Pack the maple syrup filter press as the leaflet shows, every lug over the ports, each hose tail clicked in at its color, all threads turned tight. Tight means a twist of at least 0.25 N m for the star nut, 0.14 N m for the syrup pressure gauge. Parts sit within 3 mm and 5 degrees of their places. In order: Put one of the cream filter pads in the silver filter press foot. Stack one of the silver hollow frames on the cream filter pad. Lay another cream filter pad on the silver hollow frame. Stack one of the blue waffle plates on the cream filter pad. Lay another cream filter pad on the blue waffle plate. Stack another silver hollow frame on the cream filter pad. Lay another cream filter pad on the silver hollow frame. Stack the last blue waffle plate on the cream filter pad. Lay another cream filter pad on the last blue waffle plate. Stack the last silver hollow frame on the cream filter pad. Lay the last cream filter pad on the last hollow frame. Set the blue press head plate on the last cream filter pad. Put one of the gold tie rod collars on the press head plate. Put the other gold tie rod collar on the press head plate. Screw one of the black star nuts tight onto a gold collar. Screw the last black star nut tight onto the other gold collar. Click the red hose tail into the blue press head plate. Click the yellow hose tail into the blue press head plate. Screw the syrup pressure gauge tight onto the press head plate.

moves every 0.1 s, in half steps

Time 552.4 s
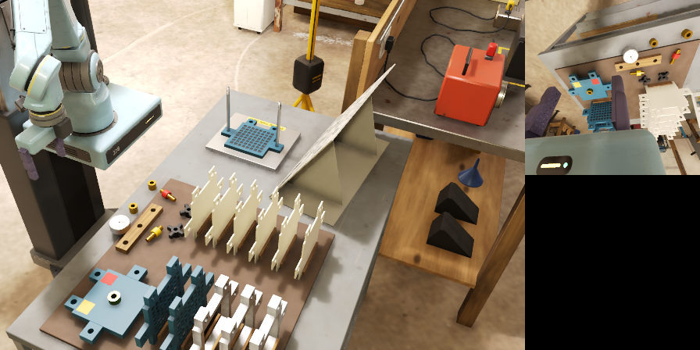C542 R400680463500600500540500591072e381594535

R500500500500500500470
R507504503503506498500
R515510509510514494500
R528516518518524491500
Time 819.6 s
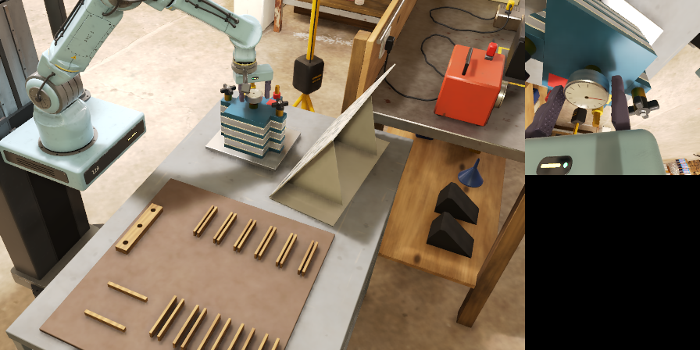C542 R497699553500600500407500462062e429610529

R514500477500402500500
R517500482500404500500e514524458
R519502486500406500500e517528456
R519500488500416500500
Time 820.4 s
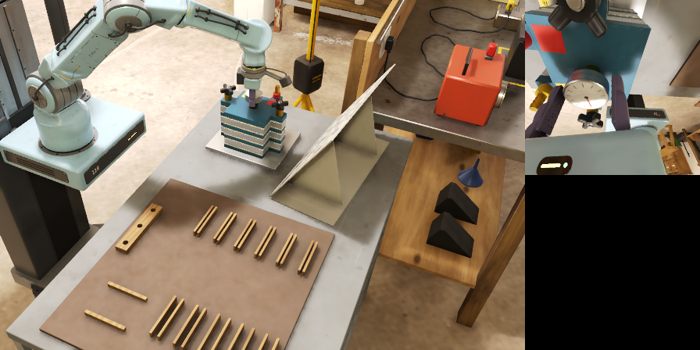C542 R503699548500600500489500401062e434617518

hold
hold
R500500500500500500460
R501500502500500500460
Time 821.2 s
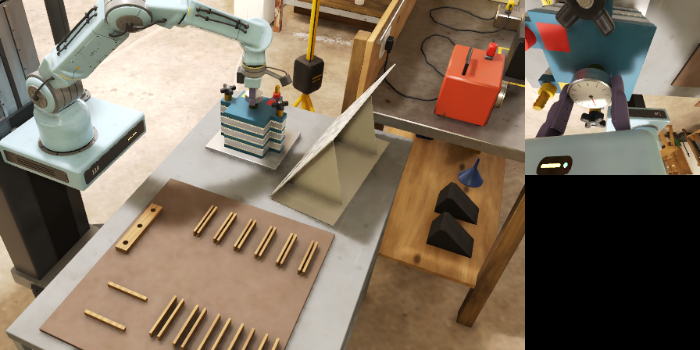C542 R503699549500600500489500401048e434617518

R500500496500502500490
R494500499500530500500
R485500502500572500500
R484500508500594500500
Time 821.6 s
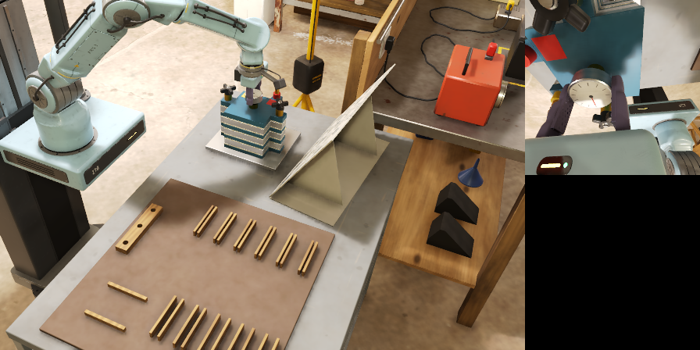C542 R501699550500600500455500411047e433615520

R484500512500600500500
R487500513500600500500
R489500516500602500500
R493500519500602500500
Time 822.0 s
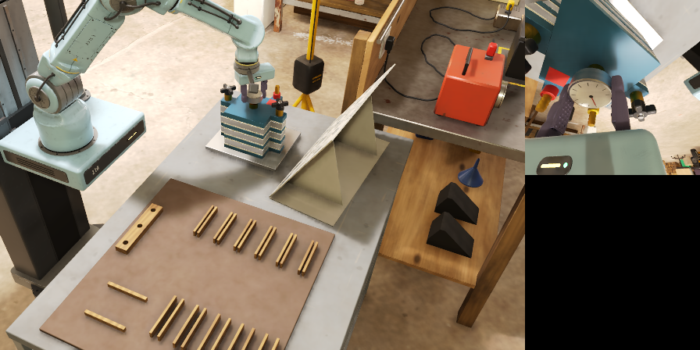C542 R498699553500600500405500467047e430611527

R498500520500602500500
R503500520500602500500
R507502519500606500500
R512502519500604500500
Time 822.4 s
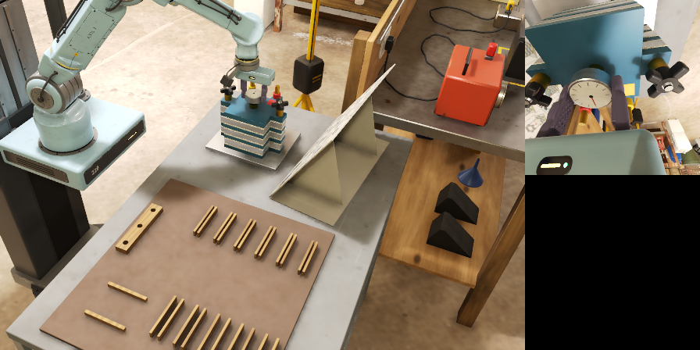C542 R499699558500600500411500545047e430609536

R515502517500606500500
R518502514500608500500
R522502510500608500500
R525502506500608500500
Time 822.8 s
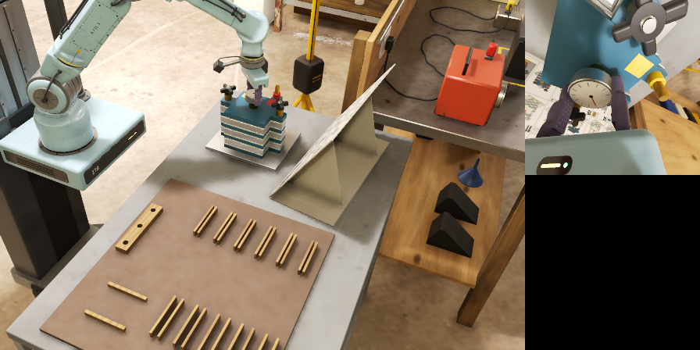C542 R502699561500600500473500596047e432610544

R526502500500610500500
R526502496500608500500
R522502491500608500500
R522502486500610500500
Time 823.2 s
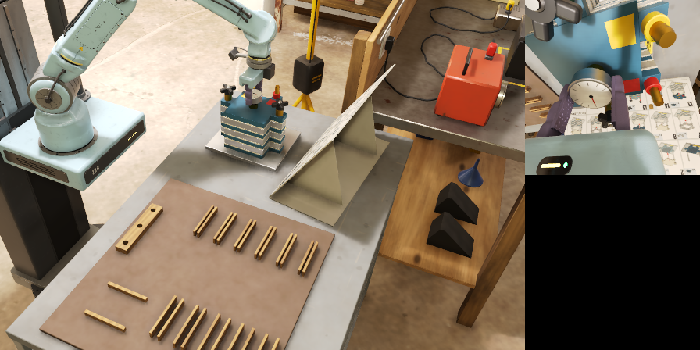C542 R507699560500600500554500584047e434612551

R517502482500608500500e510510515
R515502479500610500500
R510502478500610500500
R506502475500610500500
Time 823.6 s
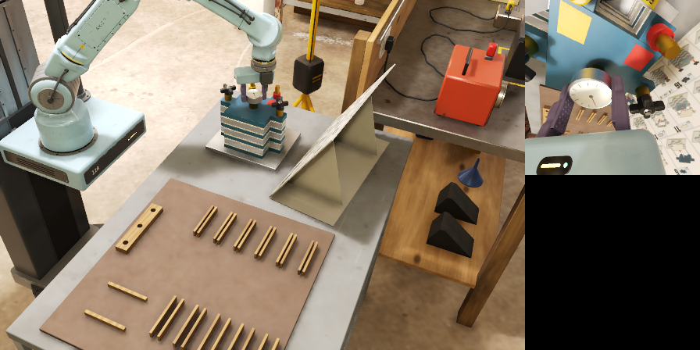C542 R510699556500600500599500516047e436613555

R500502474500610500500
R496502474498610501500
R491502478498608501500
R487502480498608501500
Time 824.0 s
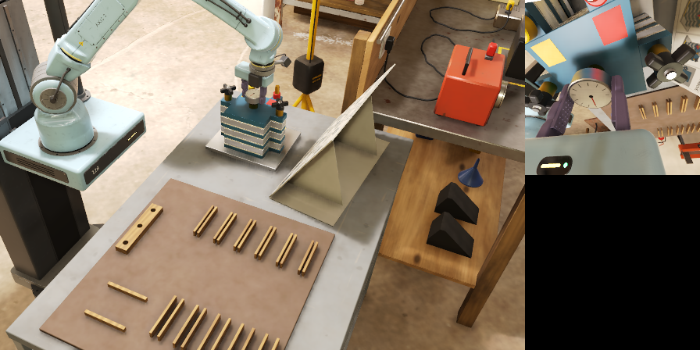C542 R509699552500600501578500437047e435614560

R482502483498610501500
R480502487498608501500
R479502492498610501500
R476502496498610501500
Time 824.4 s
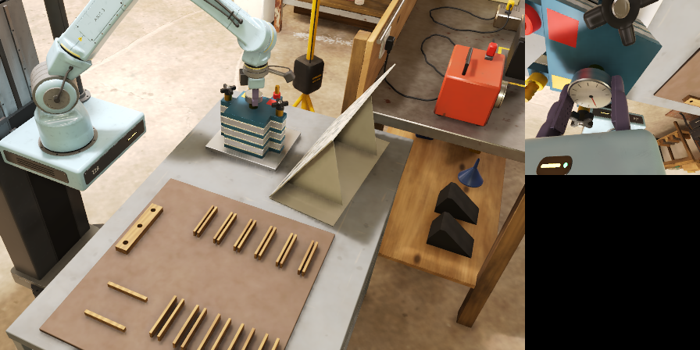C542 R504699550500600500504500400047e433613567

R478502502500608500500
R480502505500604500500
R486502504498566501500
R496502500500524500500
